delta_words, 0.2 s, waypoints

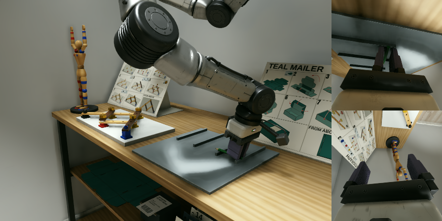R -128 -60 1193, -35 93 13, -50 -6 -86, 94. L 200 301 681, -16 97 19, -76 0 -65, 17. Camera 336, 0 25 97, 100 1 0

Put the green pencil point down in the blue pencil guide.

R right 0 L right 1 close 17
